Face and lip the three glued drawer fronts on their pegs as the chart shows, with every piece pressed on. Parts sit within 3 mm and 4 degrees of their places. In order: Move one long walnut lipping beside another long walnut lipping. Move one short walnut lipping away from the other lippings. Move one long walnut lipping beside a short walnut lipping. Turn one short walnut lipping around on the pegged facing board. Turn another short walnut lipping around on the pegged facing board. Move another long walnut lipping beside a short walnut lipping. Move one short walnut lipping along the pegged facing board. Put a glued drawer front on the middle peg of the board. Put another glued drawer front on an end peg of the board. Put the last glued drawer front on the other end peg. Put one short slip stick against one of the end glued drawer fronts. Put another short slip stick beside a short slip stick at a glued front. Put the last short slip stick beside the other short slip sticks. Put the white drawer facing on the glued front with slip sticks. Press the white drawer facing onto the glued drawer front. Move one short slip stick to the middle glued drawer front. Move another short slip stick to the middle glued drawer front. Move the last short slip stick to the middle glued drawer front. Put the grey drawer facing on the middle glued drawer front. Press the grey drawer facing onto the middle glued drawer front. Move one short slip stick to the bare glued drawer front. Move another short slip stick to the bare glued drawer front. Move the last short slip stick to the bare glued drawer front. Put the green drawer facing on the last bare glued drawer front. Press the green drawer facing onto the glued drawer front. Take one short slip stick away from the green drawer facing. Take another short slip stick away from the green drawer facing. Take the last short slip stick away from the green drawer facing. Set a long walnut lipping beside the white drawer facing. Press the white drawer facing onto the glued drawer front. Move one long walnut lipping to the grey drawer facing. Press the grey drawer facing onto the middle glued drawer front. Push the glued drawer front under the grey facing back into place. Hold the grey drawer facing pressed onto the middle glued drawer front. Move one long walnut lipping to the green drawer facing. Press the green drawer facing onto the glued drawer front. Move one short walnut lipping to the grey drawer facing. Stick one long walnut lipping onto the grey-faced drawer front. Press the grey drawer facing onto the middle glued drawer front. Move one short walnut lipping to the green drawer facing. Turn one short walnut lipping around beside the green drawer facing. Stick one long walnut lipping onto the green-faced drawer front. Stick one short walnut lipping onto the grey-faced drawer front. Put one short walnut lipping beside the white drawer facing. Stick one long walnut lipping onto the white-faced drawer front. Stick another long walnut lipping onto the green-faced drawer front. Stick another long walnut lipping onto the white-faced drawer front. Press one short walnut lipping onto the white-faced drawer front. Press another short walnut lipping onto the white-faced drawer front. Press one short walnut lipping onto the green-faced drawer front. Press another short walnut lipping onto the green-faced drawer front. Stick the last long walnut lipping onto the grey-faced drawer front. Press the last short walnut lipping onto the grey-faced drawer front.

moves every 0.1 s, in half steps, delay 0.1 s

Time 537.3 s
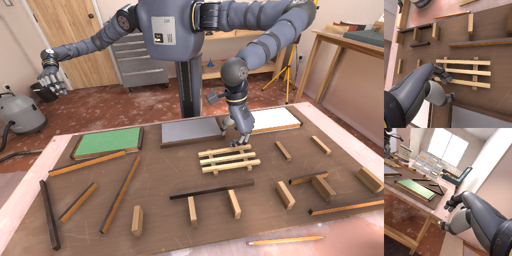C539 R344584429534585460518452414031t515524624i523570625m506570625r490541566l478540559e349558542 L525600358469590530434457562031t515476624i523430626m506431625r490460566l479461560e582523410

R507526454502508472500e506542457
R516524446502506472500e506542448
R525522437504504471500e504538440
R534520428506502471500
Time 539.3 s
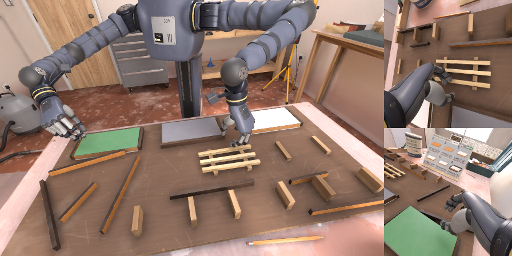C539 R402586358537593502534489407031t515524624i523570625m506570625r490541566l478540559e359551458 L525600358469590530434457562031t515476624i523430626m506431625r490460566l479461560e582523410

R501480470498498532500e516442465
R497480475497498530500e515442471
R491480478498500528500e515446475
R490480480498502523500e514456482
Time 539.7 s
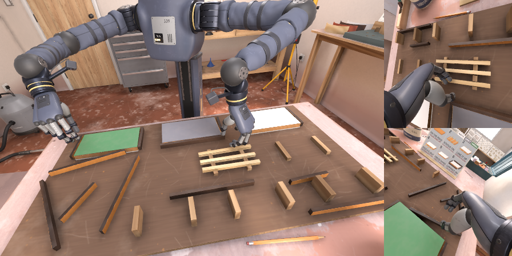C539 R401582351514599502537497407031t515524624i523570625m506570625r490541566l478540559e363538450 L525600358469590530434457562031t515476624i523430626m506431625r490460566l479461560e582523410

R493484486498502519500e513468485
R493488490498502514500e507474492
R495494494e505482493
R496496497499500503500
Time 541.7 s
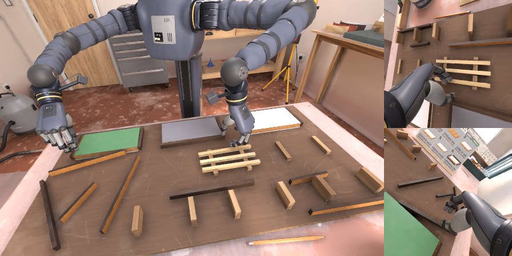C539 R399593348503600492536492407021t516529624i523565625m506565625r490541566l478540559e364538449 L525600358469590530434457562031t515476624i523430626m506431625r490460566l479461560e582522410

R500564500492500497500t500505499i500497499m500497499r500500499l501500499
R500546500t499496501i500503500m500502500r500500501l501500501
R500526500497500499500r500500501
R501512502l500500501
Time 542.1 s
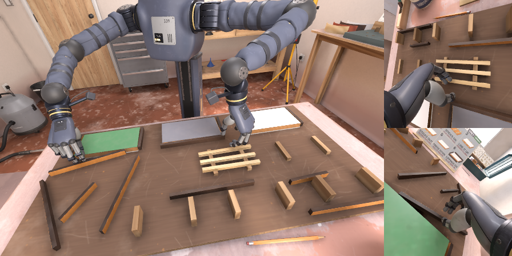C539 R399605348505599488536487408017t515532623i523563625m506563625r490540565l479539559e364546451 L525600358469590530434457562031t515476624i523430626m506431625r490460566l479461560e582523410

hold
hold
hold
R498512501t500504500i500496500m500496500
R498522501
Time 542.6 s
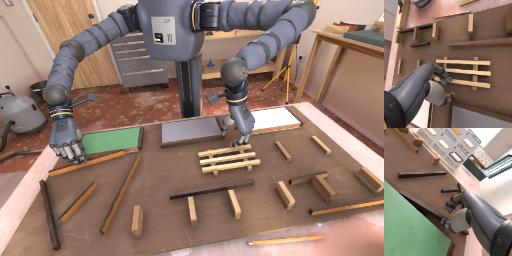C539 R399606348505599487536486408021t515529624i523565625m506565625r490540566l479539560e364547451 L525600358469590530434457562031t515476624i523430626m506431625r490460566l479461560e582523410

R498526501
R500522500t500503500i500496500m500496500
R500514500t500503500i500496500m500496500
Ri500496500m500496500
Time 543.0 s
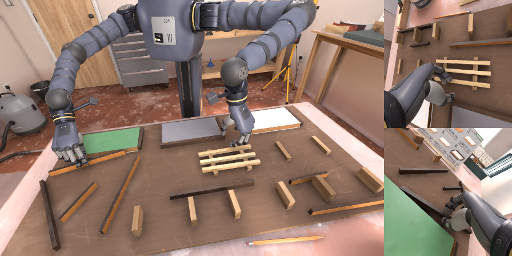C539 R398610348505599487536486408013t515533624i523561625m506560625r490540566l479539560e365550451 L525600358469590530434457562031t515476624i523430626m506431625r490460566l479461560e582523410

Rt500503500i500497500
R500500500i500499500m500499500
R500486500t501510497i499496498m500496498r500501498l500500498
R500470504t502518493i498492497m500492496r500500497
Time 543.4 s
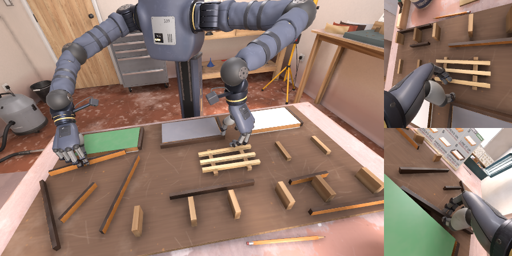C539 R398611348505599487536486408008t515535624i524558625m506558625r490540566l479539560e365550451 L525600358469590530434457562031t515476624i523430626m506431625r490460566l479461560e582523410

R502458523500502500500t502519492i498491496m500491495l501500497
R507458546500506500500t502519493i499490497m499490496r500500497e455460531
R511476577500512500500i499489496r500500497l501501497
R513496600502514499500
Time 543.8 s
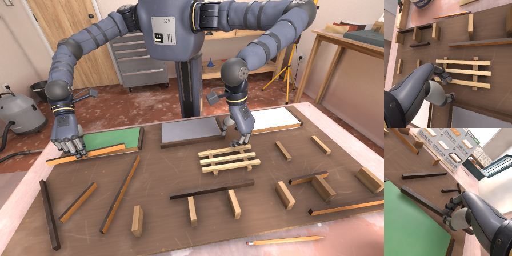C539 R399603353504599487534486407005t515537623i523557625m506557624r490540563l479539557e359544455 L525600358469590530434457562031t515476624i523430626m506431625r490460566l479461560e582523410

R516506610502514499500r500500497l500500498
R517508612502516499500t502518493i498491497m500492496l500500498
R517512612502516499500
R516512606502514499500t502517494i498492497r500501497l500501498
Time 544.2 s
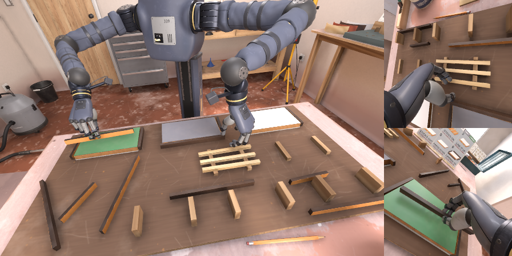C539 R402602376503599486523486404005t515537624i524556625m505556625r490540560l479540554e348545470 L525600358469590530434457562031t515476624i523430626m506431625r490460566l479461560e582523410

R513520581502510499500t501516494l500501498
R508530552503508501500t501515494m500493496
R503538525i499493497r499501499l500501499e498512514
R502538508t501515495m500493497e502508504
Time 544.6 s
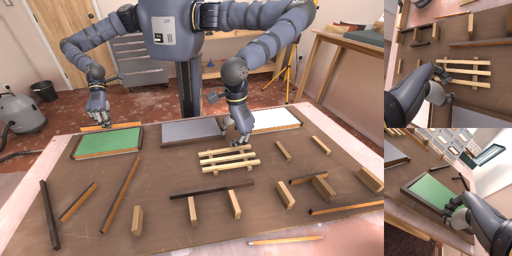C539 R405607395502599486514486402005t515536624i523556625m506556625r490541557l478541552e344551482 L525599358469590530434457562031t515476624i523430626m506431625r490460566l479461560e582523410

R501526502t502517494i498492497r499502499
Rt502518493i498491497m499492496
R500504500m499491496
hold
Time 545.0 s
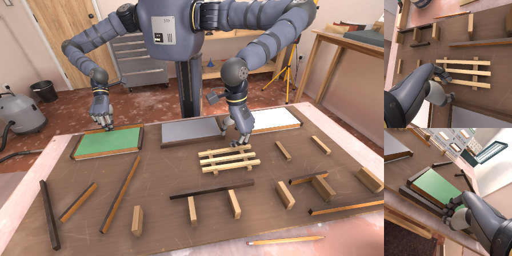C539 R405611395502599487514487402005t515537624i523557625m506557625r490543556l478542551e344552482 L525600358469590530434457562031t515476624i523430626m506431625r490460566l479461560e582522410

Rt502517494
hold
Rt501512496i499494498m500493497
Rt500504499i500498499m500498499
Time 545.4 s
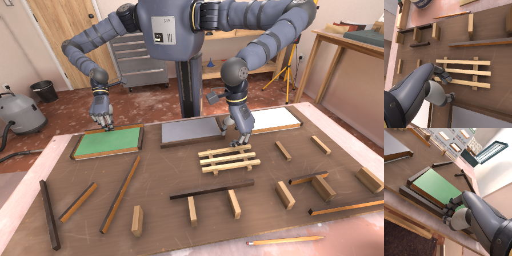C539 R405611395502599487514487402005t515537624i524556625m506557625r490543556l478542551e344552482 L525600358469590530434457562031t515476624i523430626m506431625r490460566l479461560e582523410

Rt500499500i500501500m500501500
Rt500498500i500502500m500502500
Rt500497500i500503500m500503500
Rt500496500i500504500m500504500
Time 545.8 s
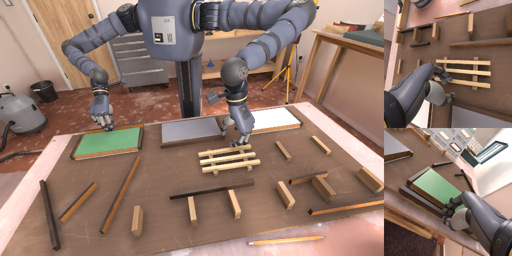C539 R405611395502599487514487402009t515535624i524558625m506558625r490543556l478542551e344552482 L525600358469590530434457562031t515476624i523430626m506431625r490460566l479461560e582523410

Rt500490500i500511500m500513500r500500503l501498502
Rm500514500r500499504l501497503
Rm500514500r500498507l501498505
Rm500513501l500499504
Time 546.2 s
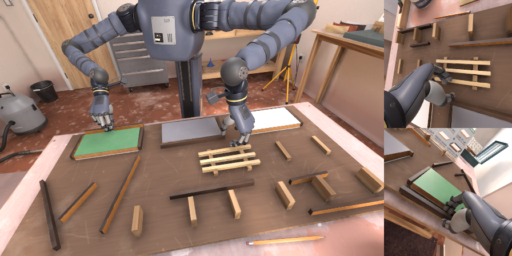C539 R405611396502599487514487402024t515527624i524567625m506564624r490542558l479540553e344552482 L525599358469590530434457562031t515476624i523430626m506431625r490460566l479461560e582522410

Rm500511502r500500504
R499502503497500499500i500502500m500510502r500500502l500500502
R498500510495500498500m500510503r500500502
R497498508490500498500i500501500m500508503l501500502
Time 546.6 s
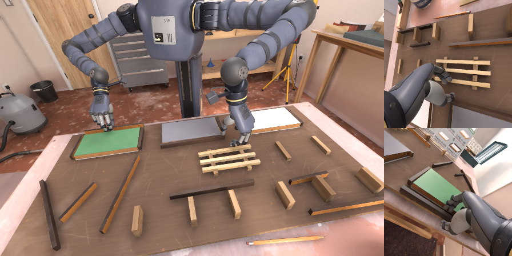C539 R405611396502599486514486402031t515524624i524570625m506571623r490541564l478539557e344552483 L525600358469590530434457562031t515476624i523430626m506431625r490460566l479461560e582523410

R500496504486500498500i500499500
R503494501484500499500i500499500m501502501r500499501
R504498500486500498500m501497500l500500501
R504502498488500497500m500493499
